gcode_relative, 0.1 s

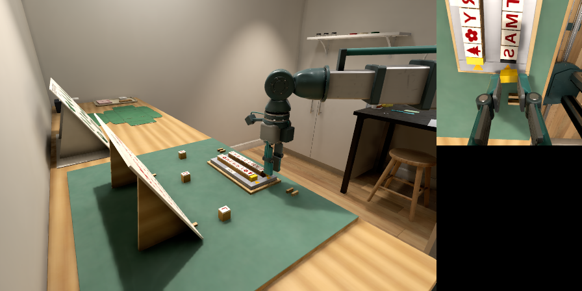R 458 -441 67, 0 0 -100, -99 -11 0, 21. Base. Camera 899 -44 370, -51 -77 -38, -83 55 -1

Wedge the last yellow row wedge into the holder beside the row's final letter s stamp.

G91 G1 X0.0 Y-0.7 Z-0.3 A-0.2 B0.1 C-0.3 S12.1
